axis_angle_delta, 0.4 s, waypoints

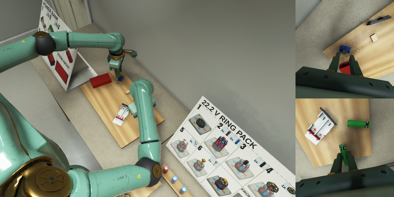R 487 -160 67, 1 -1 -100, 97 -25 1, 17. L 609 112 65, 0 1 -100, -88 -48 -1, 29. Base. Camera 140 -449 878, 45 34 -83, 64 -76 3

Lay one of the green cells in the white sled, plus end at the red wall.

right position: -0.7 3.3 2.2; rotation: -0.13 0.10 0.99 34.3; gripper: 0.7
left position: 0.0 0.0 0.0
base: 0.0 0.0 0.0
